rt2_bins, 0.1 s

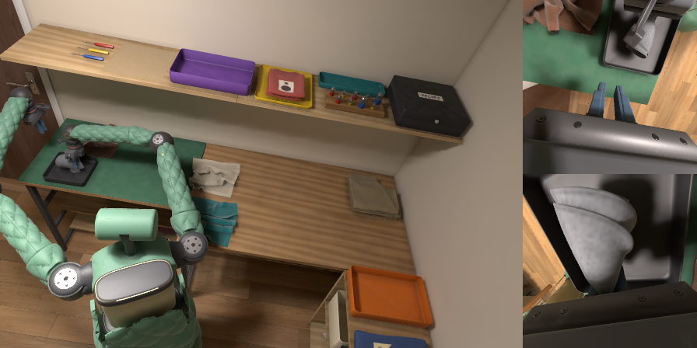R 833 202 52, -21 11 -97, 85 -46 -24, 8. L 977 320 214, -8 -15 -98, -88 47 0, 16. Base. Camera -683 -39 1547, 58 -36 -73, -38 -91 15

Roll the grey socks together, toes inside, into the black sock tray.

0 128 128 127 128 127 128 239 128 128 128 128 128 128 219 128 128 128
